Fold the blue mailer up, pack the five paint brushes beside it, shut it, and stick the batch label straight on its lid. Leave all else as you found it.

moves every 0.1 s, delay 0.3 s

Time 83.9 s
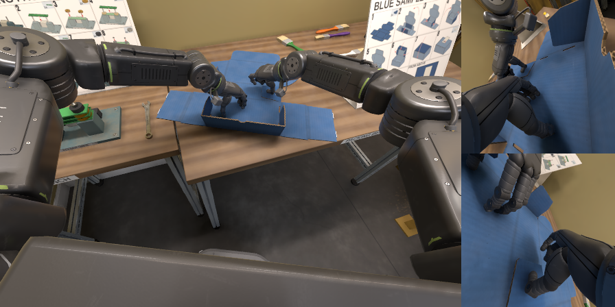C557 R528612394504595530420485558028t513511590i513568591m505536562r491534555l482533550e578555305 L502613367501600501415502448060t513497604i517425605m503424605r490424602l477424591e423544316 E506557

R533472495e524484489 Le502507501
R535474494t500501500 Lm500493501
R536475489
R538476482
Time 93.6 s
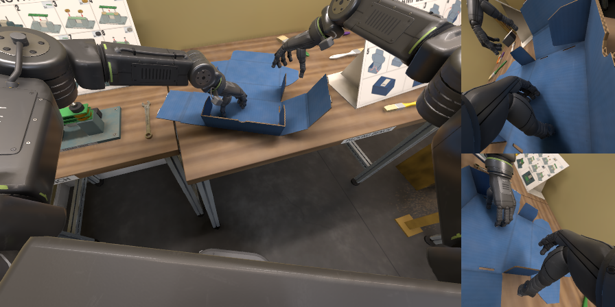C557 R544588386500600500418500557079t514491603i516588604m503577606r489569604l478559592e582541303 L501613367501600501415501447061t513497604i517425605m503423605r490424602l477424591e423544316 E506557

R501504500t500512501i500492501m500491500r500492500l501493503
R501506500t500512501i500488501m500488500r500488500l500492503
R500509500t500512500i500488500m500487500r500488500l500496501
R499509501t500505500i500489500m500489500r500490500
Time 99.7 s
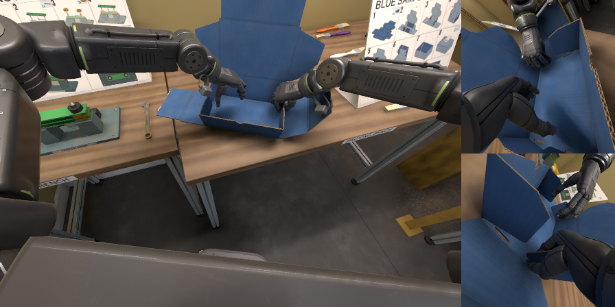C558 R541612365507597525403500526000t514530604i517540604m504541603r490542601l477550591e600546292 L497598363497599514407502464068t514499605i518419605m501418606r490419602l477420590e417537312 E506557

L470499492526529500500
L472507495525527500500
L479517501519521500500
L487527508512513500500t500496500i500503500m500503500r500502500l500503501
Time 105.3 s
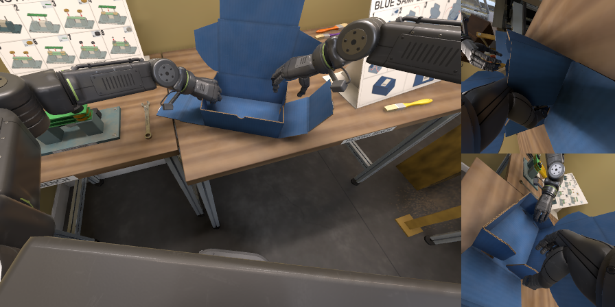C558 R542583358505597523408496538064t512501604i518578606m503578605r489578602l477579590e607531283 L484610375514581558403500524000t513471603i518462604m506461603r490460602l477460592e405555307 E506557

R568499478502502507500e535524449
R574506479503500507500e531529449
R575510480503500507500e525529451
R571514481503500507500e518526459
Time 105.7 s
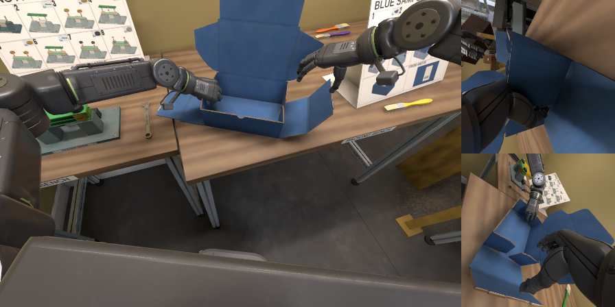C558 R556575351500597525411488545072t512497604i518582605m503581605r489582602l477582589e615531271 L484610375514581558403500524000t513471603i518462604m506461603r490460602l477460592e405555307 E506557

R562521484503499507500e512522467
R545536489504497508500
R526549495505495509500
R507553500505494509500
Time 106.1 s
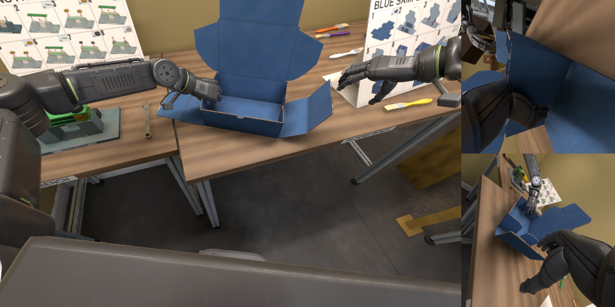C557 R583580344490595529413477544072t512497604i518582605m503582605r489582602l477582589e626542251 L484610375514580558403500524000t513471603i518462604m506461602r490461602l477461591e405555307 E506557

R492546504505494508500
R476523507504495507500
R462501510503496505500
R454484511501497504500
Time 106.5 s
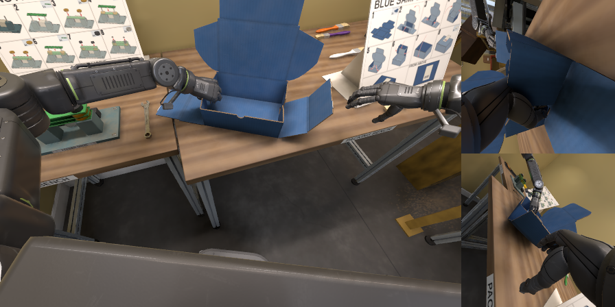C558 R588596343477592533413465536072t512497604i518582605m503582605r489582602l477582589e626549251 L484610375514581558403500524000t513471603i518462604m506461602r490461602l477461591e404555307 E506557

R451477512500497503500
R452475512499497504500e492500522 Le498504498
R452475513499496504500e490500525
R450481513498496504500e488499530
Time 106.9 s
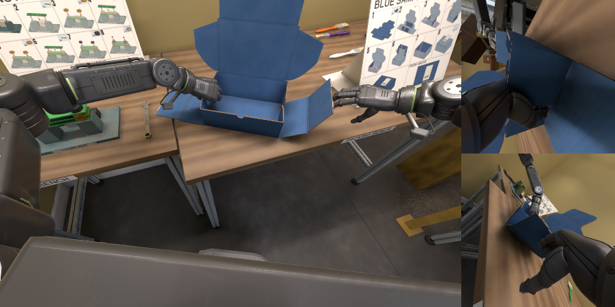C558 R577595346471590534414460532072t512497604i518582605m503582605r489582602l477582589e625550255 L484610375514580558403500524000t513471603i518462604m506461602r490461602l477461591e405555307 E506557

R448486513497496502500e486497532
R448492513497496501500e484499533
R449498513496496500500e481500534
R453505512495496499500
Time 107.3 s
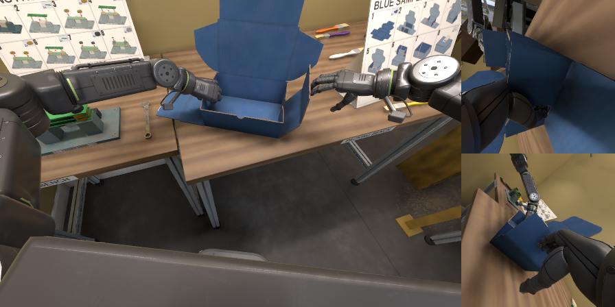C558 R558588352466589530414457529072t512497604i518582606m503582605r489582602l477582589e621549266 L484610375514580558403500524000t513471603i518462604m506461602r490461602l477461591e405555307 E506557

R458511511494496496500t500502500i500498500m500498500r500498500l500499501
R467517509492496492500t500507501
R474520508490496487500t501514501i500495501m500496500r500494500l500496502
R482523506488496482500t501526499i500488501m500493500
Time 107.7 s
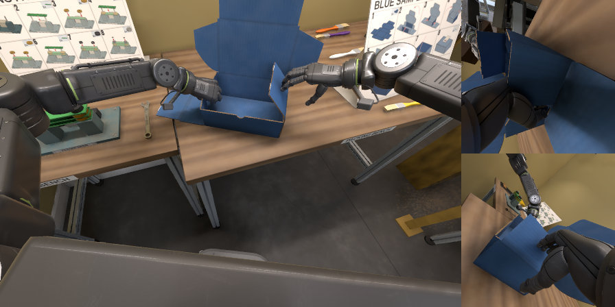C558 R542589356465591523412460527071t512497604i518580606m503581605r489582602l477582589e614549278 L484610375514580558403500524000t513471603i518462604m506461602r490461602l477461591e405555307 E506557

R487524505488496478500t502536494i500481500m500489500
R491525503489497478500t502531492i500481498m500488499e467482528
R492525502491498480500t500487499i500503498m500502500e469485524
R494519502494499486500t500478500i500508499
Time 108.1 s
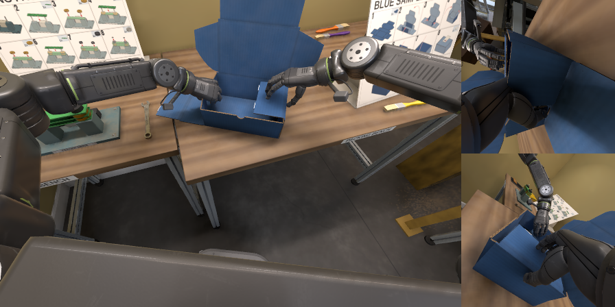C558 R535595358479597511406477526049t513513605i517574606m503576605r489577602l477578590e607546286 L484610375514580558403500524000t513471603i518462604m506461602r490461602l477461591e405555307 E506557

Rt500473500i500513499
Rt500489499i500507499
Rt500501500i500502500
Ri500498500
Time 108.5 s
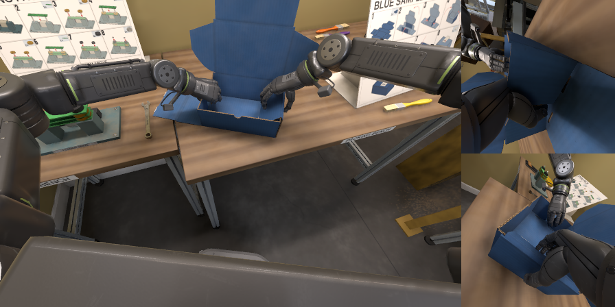C557 R534603358500600500403500525062t512502604i518576605m503576605r489576602l477578591e596541295 L485610375514580558403500524000t515470602i518461604m506461603r490462601l477461591e405555307 E506557

R500501500i500497501
Rt500503500i500496500m500500501r500498500l500498501
R500502500t500506500i500493500m500500501r500495500l500495501
R501504501i500499500m500499500
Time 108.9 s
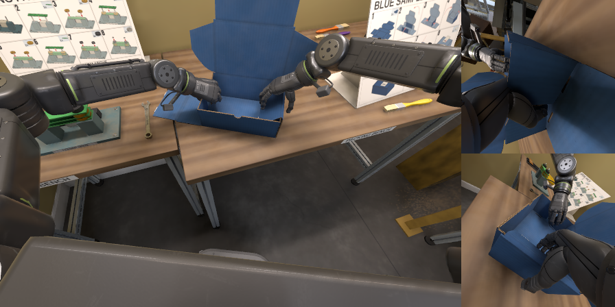C557 R534603358500600500403500525063t513502604i518578605m503577605r489576602l477578591e596541295 L484610375514580558403500524000t515470602i518461605m506461603r490462601l477461591e405555307 E506557

R502505501t500506500m500500499r500495500l500495500
R502506501t500506500i500496500m500499499r500499500l500499500
R502506501t500506500i500494500m500499500r500499500
R502506501t500506500i500492500m500497500l500498500
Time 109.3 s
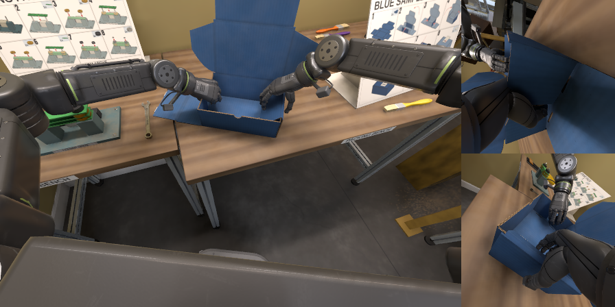C557 R534603358500600500403500525056t513507604i518575605m503577606r490573602l477573592e596541295 L484610375514580558403500524000t515470602i518461605m506461603r490462601l477461591e405555307 E506557

R502506501t500506500i500493500m500496500l500496500
R503506500i500493500m500496500r500499500l500496500
R504506500t500504499i500493500m500496500l500497500
R504506499t500504499i499493500m500496500r500499500l500497500
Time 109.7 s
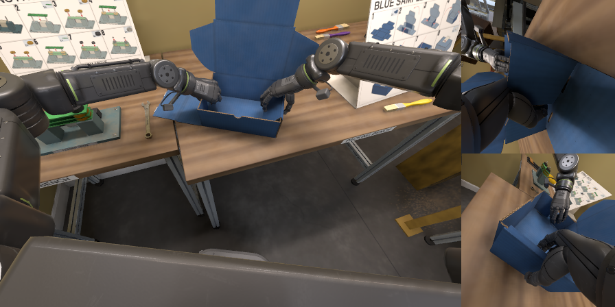C557 R535605359500600500403500525047t513514604i518571605m503575605r490572602l477571592e596542295 L484610375514580558403500524000t515470602i518461605m506461603r490462601l477461591e405555307 E506557

R504506499
R505506499m500498500r500499500
R505506499i500494500
R506505499
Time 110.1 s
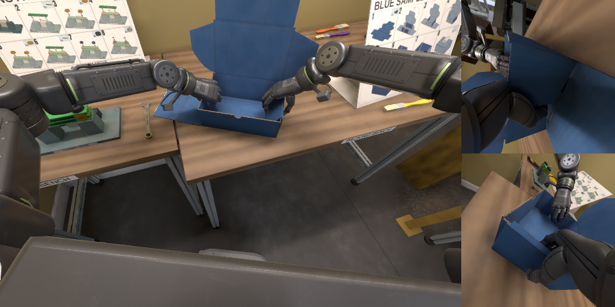C557 R536607359500600500403500525038t513519604i518569605m503571605r490571602l477566592e597544295 L484610375514580558403500524000t515470602i518461605m506461603r490462601l477461591e405555307 E506557

R506505499
R507505499
R507505499
R508505499r500499500
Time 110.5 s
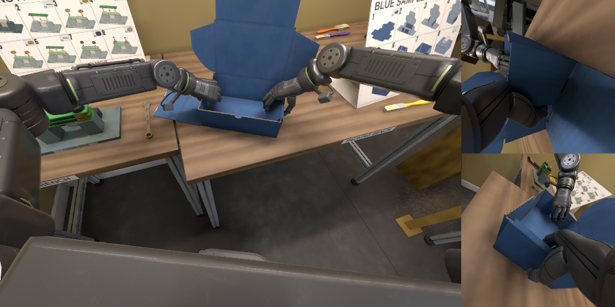C557 R537607359500600501403499525039t513520603i518570605m503572605r490571602l477566592e598544294 L485610375514581558403500524000t515470602i518461605m506461603r490462601l477461591e406555307 E506557

R508505499r500499500l500499500
R508505498r500499500l500499500
R508506498r500499500
R507506499
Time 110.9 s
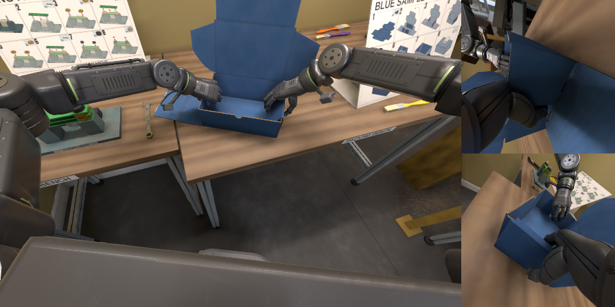C557 R538607358499600501403499525041t513520603i518572605m503574605r490573602l477568592e599544294 L485610375514581558403500524000t515470602i518461605m506461603r490462601l477461591e406555308 E506557

R506505499r500499500
R506505499r500499500
hold
R506505499
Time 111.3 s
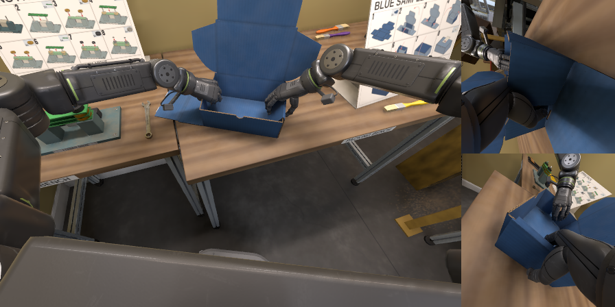C557 R539608358499600501403499525040t513520603i518572605m503573605r490573602l477568591e599545294 L485610375514581558403500524000t515470602i518461604m506461603r490461601l477461591e406555307 E506557

Rr500499500
hold
R505507499
R505510499r500499500
R505513499
R505515499
R505514499
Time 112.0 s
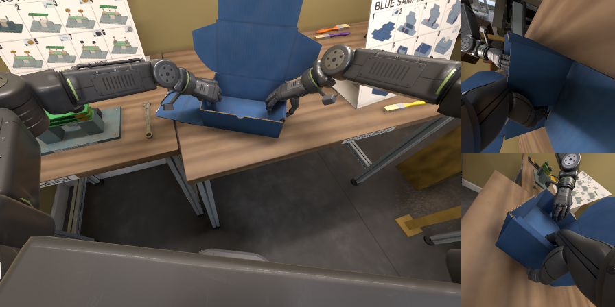C557 R539608358499600501403499525041t513520603i518572605m503574605r490574602l477568591e600545293 L485610375514581557403500524000t514470602i518461604m506461603r490461601l477461591e406555308 E506557

hold
hold
Rr500499500
hold
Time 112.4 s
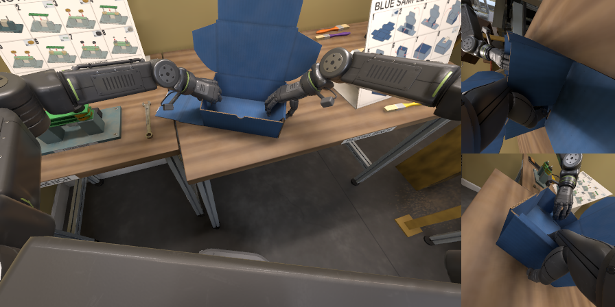C557 R539610358499600501403499525041t513520603i518573605m503574605r489574602l477569591e600546294 L485610375514581557403500524000t514470602i518461604m506461603r490461601l477461591e406555308 E506557

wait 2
R508505499 L500507500
R509501499e501494498 L500506499
R510498498l500498501
R509495498 L500505498
R507495499
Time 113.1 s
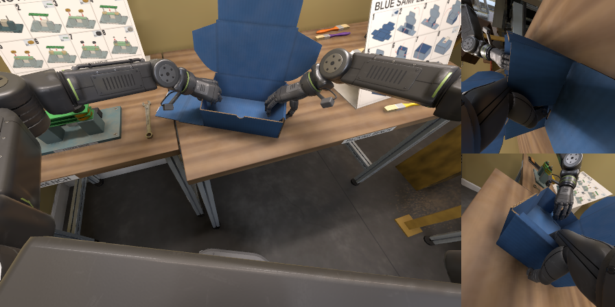C557 R540610358499600501403499525041t513520603i518573605m503574605r489574602l477569591e600546293 L485610375514581557403500524000t514471602i518461604m506460603r490461601l477461591e406555308 E506557

R504496499r500499500l499500500
Rl500501500
Rt500501500i499490499
Rt500502500m500495500r500499500
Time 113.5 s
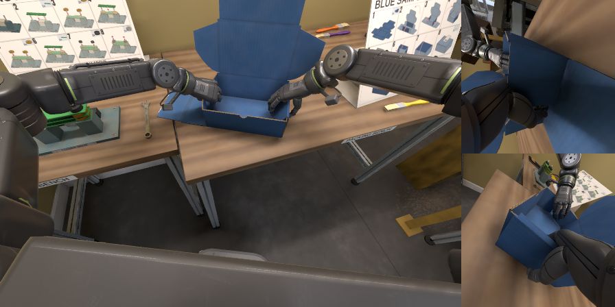C558 R541608357500600500403500525040t513520603i518572605m503573605r489574602l477569592e600544292 L484610374514580558403499524000t514471603i518462604m506461603r489460602l477460592e405554307 E506557

Rt500503500i499489500r500498500
Rt500504499i499488499
Rt500504499m500494499
R502504499t501505499i500487499r500498500
R502507499t501504499m500494499r500498500
R502510499t500504499i500487499r500498500
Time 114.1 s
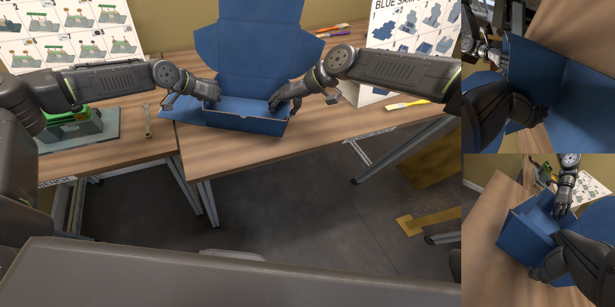C558 R541608357500600500403500525035t513524603i518571605m503573606r489573602l477570592e600543292 L484610374514580558403499524000t514471603i518462604m506461603r489460602l477460592e405554307 E506557

R502510500t500504499i499487499r500497500
Rt500505499i499486499
Rt501506498i499486498m500495499r500497500
R502506499t501508498m500495500
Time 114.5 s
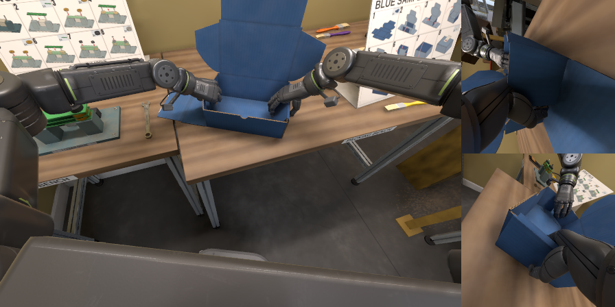C558 R541609357500600500403500525031t513526602i518570605m503571605r490571602l477570592e600544292 L484610374514580558403499524000t514472603i518462604m506461603r489460602l477460592e405554307 E506557

Rt501509497i499486498r500497500
Rt501510497i499486498m500495500
Rt501511496i499485498r500497500
R502505500t501512496
R500503501499499499500t501513496i499484498m500494500r500497500
R498501502t502514495m500494499
R497499503500498499500t502519493i499479497m500490499r500496500
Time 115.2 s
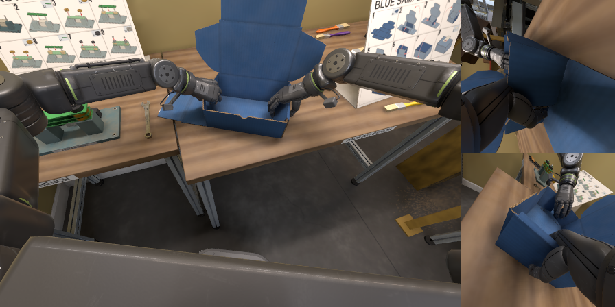C557 R541610357499600501403499525029t513527602i518568605m503569605r489569602l477570592e600545293 L484610374513581558403499524000t514472603i518462604m506461603r489460602l477460592e405554307 E506557

R496498503500498499500t502521491i500479496
R495497503500498499500t502523491i500479496m500490499l500499500
R495496502t503526488i500479495r500497500
Rt503528487
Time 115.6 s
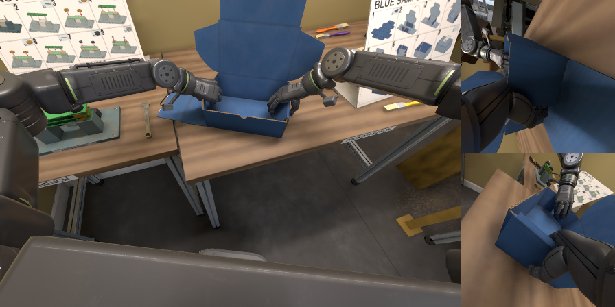C557 R540610358499600500403499524029t513526603i518567605m503568605r489568602l477570592e599545293 L484610374513581558403499524000t514471603i518462604m506461603r489460602l477460592e404554307 E506557

Rt503530486i499480495r500497499
Lt504471485i497517491m498505498l499501500
Rt504531485i499479495m500492498l499499500
hold
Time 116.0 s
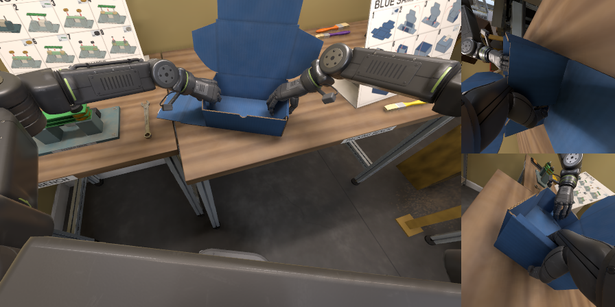C558 R539609359500600500403500522028t513525603i518564605m503565605r489566602l477569592e597545294 L484610374513581558403499524000t514471603i518462604m506461603r490461602l477461591e404554307 E506557

hold
hold
R497500500t502517494i499489498m500496499r500499500
Rt500500499i499500500m500500501r500501500
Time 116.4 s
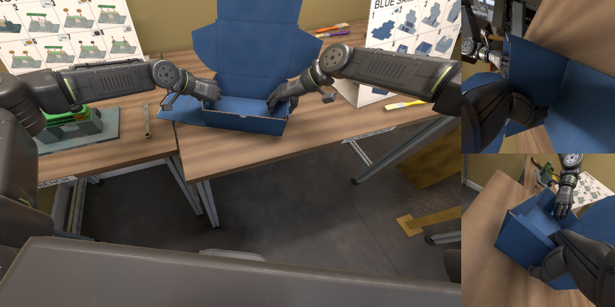C558 R539608359500600500403500522027t513525603i518564606m503565605r489565602l477568592e597545294 L484610374514581558403499524000t514471603i518462604m504461603r490461601l477461592e404554307 E506557

R497500501t500499500i500501500m500501500l500501500
Rt500499500i501501500m500502500r500502500l500502500
R499501501t500502500m500500499r500501500 Lt503471485m500506497r501503499
Rt500502500i500501500m500501500r500502500l500502500
Rt500499500i500503500m500504500r500504500l500502500
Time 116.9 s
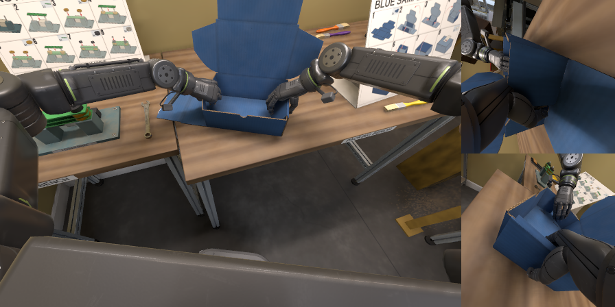C558 R539608359500600500402500522033t513520604i518566606m503567606r489566602l477568592e597545294 L484610374514581558403499524000t514471603i518462604m504461603r490461601l477461592e404554307 E506557

R499500500t500499499i500504500m500505500 Lm502507496
R499499500r500501500l500499500
R499498500r500498500l500497500
R500496500t500501501i499501500m501493500r500494501l500495500
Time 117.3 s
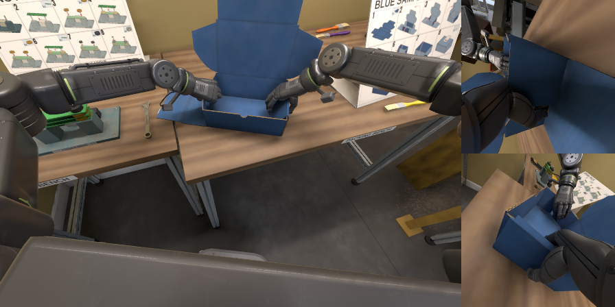C558 R539609359500600500402500522039t513519604i518570606m503571606r489570602l477571592e597545295 L484610374513581558403499524000t514472603i518462604m502461603r490461602l477461592e404554307 E506557

R500496500m501488500r500500501l500491500 Ll498500500
R500496500m500488500r500501500l500496500
Rt500502501i500501500m500502500l500496500 Lr500502499l500501500
Rt501510498i500494500m500497499r500498500l500503500
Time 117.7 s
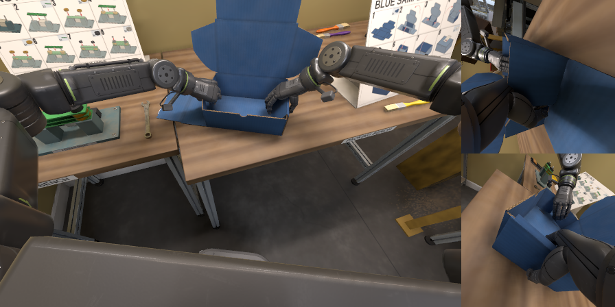C558 R539608359500600500402500522039t513519604i518571606m503569606r489568602l477567592e597545294 L484610374514580558403499524000t514471603i518462604m503461603r490461602l477461592e404554307 E506557

R501499499t502524492i500486498m500493497r500497500
Rt504533486i499481497m500487496r501495500l500501500
R500500499t503529487m500488496r500495499
R499500499t504530486i500484496m500485496r500495499
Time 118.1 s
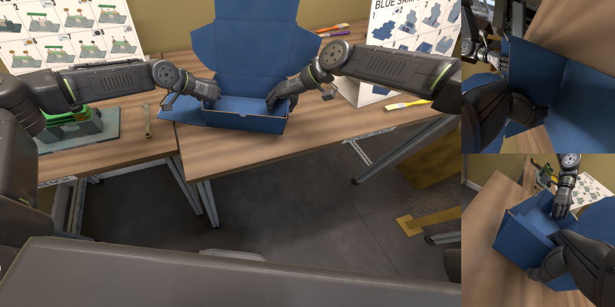C558 R539607359500600500402500522035t513521604i518569606m503568606r489569602l477564592e597545294 L484610374514580558403500524000t514471603i518462604m503461603r490461602l477461592e404554306 E506557

Ri500484496r500495499
R499499499l500499500
Rt504529486 Lt502471485m501507495r500501500
R500499499r500497500
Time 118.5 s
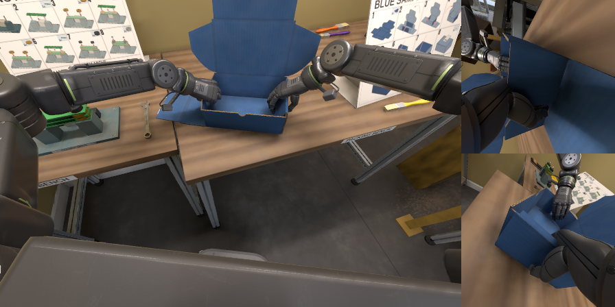C558 R540607359501600500402501522023t512527603i518562605m503562605r489563602l477565592e597545294 L484610374514581558403500524000t514471603i518462604m503461603r490461601l477461592e404554306 E506557

Rl500499500
R501500499
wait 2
Rm501487496r500496499l500499500
Lt501471485m501508495r500502499
hold
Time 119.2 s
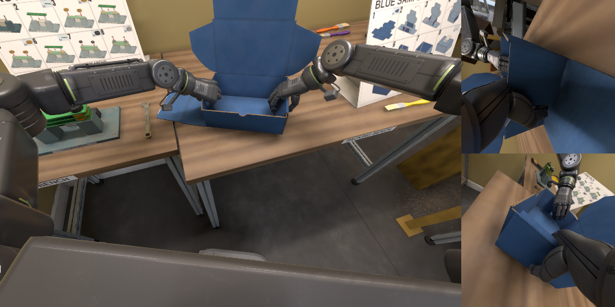C558 R540607359501600500402501522022t512528603i518561605m503562605r489563602l477563592e598545294 L484610374514581557403500524000t514471603i518462604m503461603r490461602l477461592e404554306 E506557

hold
Lm500507496
Rl500499500
Lm500505497
Lm498502499
Lm498501500
Li497518490m499503498
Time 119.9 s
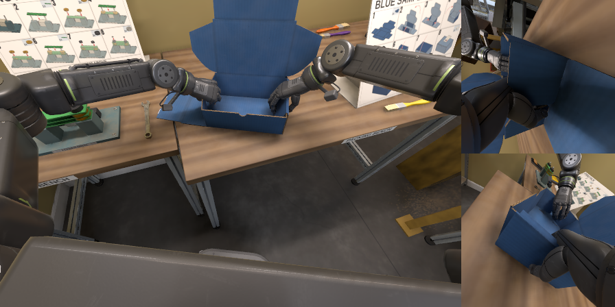C558 R540607359501600500402501522022t512528603i518561605m503562605r489563602l477562592e598545294 L484610374514581558403500524000t514471603i518462604m506461603r489461602l477461592e404554306 E506557

R500501500 L501505499m500508495
R500503500 L503505498
R499504500 L504506498m500506496
R499505500 L505506498m499504498
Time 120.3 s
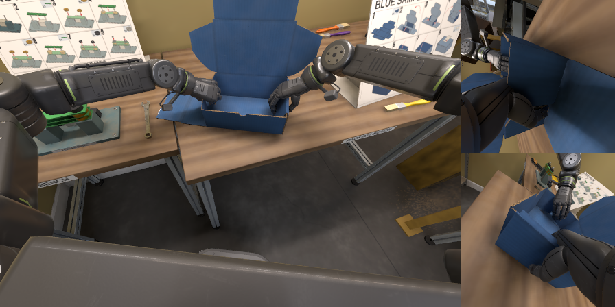C558 R540607359501600500402501522022t513528603i518561605m503562605r489563602l477562592e598545294 L484610374514581557403500524000t514471603i518461604m504461603r489461602l477461592e404554306 E506557

R498505500 L504507497m499502499
R498505500e497501502 L503507497
R498504500500500500500e497500502 L501509497t503472486m500506497r501504498
L500510497
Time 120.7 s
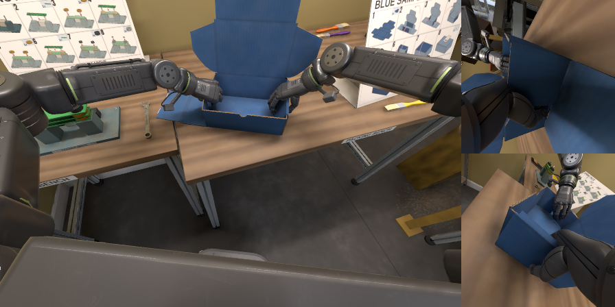C558 R540609359500600500402500522022t512527603i518561605m503562605r489562602l477562592e597546294 L485610373514581557403500524000t514471603i518461604m505461603r489462602l477461592e405554307 E506557

Rl500499500 L499511497
L498513497
L498514497
Rl500498500 L497515497
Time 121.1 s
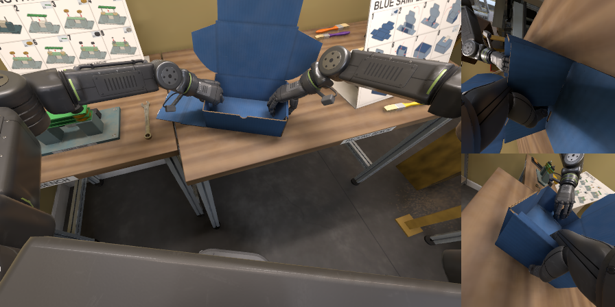C558 R540611359500600500402500522022t512527603i518561605m503562605r489562601l477561592e597546294 L486611373514581557403500524000t514471603i518461604m506462603r489463601l477461592e405554307 E506557

hold
L497515497
hold
L498515497
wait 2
R497500500t502516495i500493499m500494499r500498500 L498513498
R496500500t500501500i500500501m500499500r500500501l500501500 L498511498
R496500500t500499500i500501500m500501500r500501500 L498509499
R496500500t500500499i500502500m500502500r500502500l500502500 L498508500
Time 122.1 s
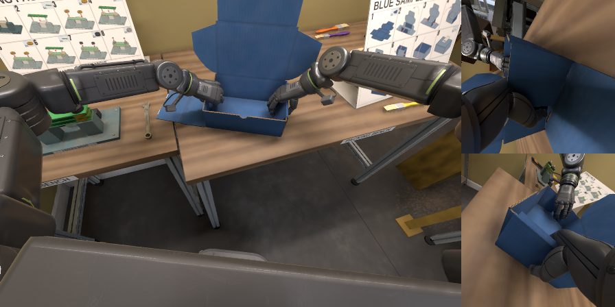C557 R540611360500600500402500522022t512527603i518561605m503562605r489562601l477560592e597546295 L486611373513581556403499524000t514471603i518461604m506462603r489463601l477461592e405554308 E506557

R496500500t500501499i500502499m500502500r500503499l500503500 L498507499
Rt500503499i500501500r500501500l500501500
R496498500t501495500i500506500m500506500r500506500l500507500
R496497500t501486500i500514500m500513499r500511501l500511500
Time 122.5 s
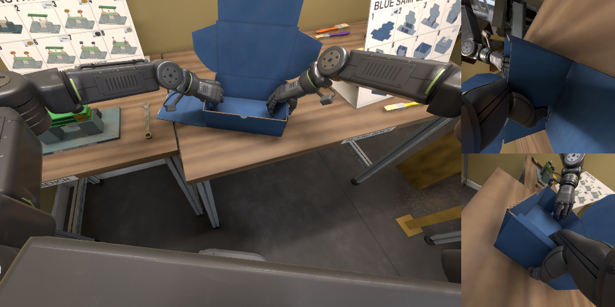C558 R539610360500600500402500522029t512521604i518563605m503564605r489564602l477561592e596546295 L486610373514581557403499524000t514471603i518461604m506461603r489463601l477461592e406554308 E506557

R495495500t501482500i500516500m501515499l501509500 L498508499
R496494500t501489500i500505500m501506499r500501500l500501499
R496493500t501489499i500502500m500503500r500502500l500503499
R496493500t501490499i500501500r501504500l500504499
